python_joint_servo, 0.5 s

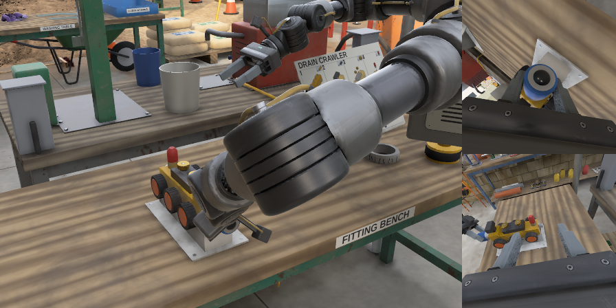R joints 83 38 -91 114 -21 -20 91, 584 -24 1106, 49 76 -43, 84 -54 0, 63. L joints 79 73 -118 116 -14 5 101, 439 299 913, 32 -67 -68, 47 73 -50, 47. Torso joints 797. Base. Camera 53 1028 1448, 41 -81 -42, -89 -45 -1
right.servo_j([1.445, 0.666, -1.591, 1.991, -0.374, -0.347, 1.586])
right.gripper.move(0.063)
left.servo_j([1.378, 1.271, -2.056, 2.029, -0.249, 0.088, 1.761])
left.gripper.move(0.047)
torso.move(0.797)
base.move(0.000, 0.000, 0.000)

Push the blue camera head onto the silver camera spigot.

right.servo_j([1.444, 0.664, -1.591, 1.988, -0.373, -0.347, 1.586])
left.servo_j([1.368, 1.270, -2.054, 2.033, -0.230, 0.075, 1.757])
left.gripper.move(0.037)
